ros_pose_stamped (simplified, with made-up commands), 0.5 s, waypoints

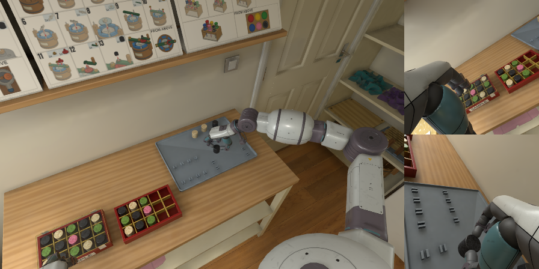R 809 -204 86, 3 3 -100, 71 71 4, 16, tips 25 33 133, 26 82 135, 9 55 81. L 425 450 331, 0 -1 -100, -100 -1 0, 119, tips 21 14 152, 30 -130 154, 6 -130 154. Base. Camera 199 222 1024, 58 -32 -75, -47 -88 1
right_pose: {position: {x: 0.8092, y: -0.2036, z: 0.0857}, orientation: {x: 0.383, y: 0.923, z: 0.019, w: 0.010}}
right_gripper: {position: 0.0156}
right_thumb: {thumb_x: 0.0245, thumb_y: 0.0326, thumb_z: 0.1330}
right_index: {index_x: 0.0256, index_y: 0.0821, index_z: 0.1354}
right_middle: {middle_x: 0.0087, middle_y: 0.0552, middle_z: 0.0806}
left_pose: {position: {x: 0.4252, y: 0.4498, z: 0.3311}, orientation: {x: 0.710, y: -0.704, z: 0.005, w: 0.004}}
left_gripper: {position: 0.1190}
left_thumb: {thumb_x: 0.0215, thumb_y: 0.0137, thumb_z: 0.1519}
left_index: {index_x: 0.0299, index_y: -0.1296, index_z: 0.1536}
left_middle: {middle_x: 0.0058, middle_y: -0.1301, middle_z: 0.1545}
base: {forward: 0.0000, left: 0.0000, turn_left: 0.000}

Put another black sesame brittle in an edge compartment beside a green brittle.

right_pose: {position: {x: 0.7675, y: -0.0023, z: 0.0849}, orientation: {x: 0.382, y: 0.924, z: 0.020, w: 0.010}}
right_gripper: {position: 0.0120}
right_thumb: {thumb_x: 0.0243, thumb_y: 0.0342, thumb_z: 0.1320}
right_index: {index_x: 0.0260, index_y: 0.0784, index_z: 0.1341}
right_middle: {middle_x: 0.0087, middle_y: 0.0546, middle_z: 0.0811}
left_pose: {position: {x: 0.4250, y: 0.4504, z: 0.3311}, orientation: {x: 0.710, y: -0.704, z: 0.006, w: 0.004}}
base: {forward: 0.0000, left: 0.0001, turn_left: 0.000}
